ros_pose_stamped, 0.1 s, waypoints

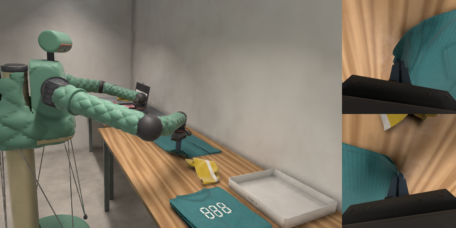R 766 -289 49, 0 0 -100, -86 -52 0, 3. L 673 180 96, 0 0 -100, 99 -15 0, 3. Base. Camera 41 -1653 644, 43 88 -23, 90 -43 5
right_pose: {position: {x: 0.7663, y: -0.2894, z: 0.0488}, orientation: {x: 0.871, y: -0.491, z: -0.002, w: 0.000}}
right_gripper: {position: 0.0034}
left_pose: {position: {x: 0.6725, y: 0.1797, z: 0.0960}, orientation: {x: 0.758, y: 0.652, z: -0.001, w: 0.001}}
left_gripper: {position: 0.0031}
base: {forward: 0.0000, left: 0.0000, turn_left: 0.000}

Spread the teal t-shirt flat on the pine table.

right_pose: {position: {x: 0.7768, y: -0.2891, z: 0.0628}, orientation: {x: 0.831, y: -0.556, z: 0.001, w: 0.000}}
right_gripper: {position: 0.0000}
left_pose: {position: {x: 0.7035, y: 0.1795, z: 0.1318}, orientation: {x: 0.745, y: 0.667, z: 0.003, w: 0.000}}
left_gripper: {position: 0.0049}
base: {forward: 0.0001, left: -0.0001, turn_left: 0.000}
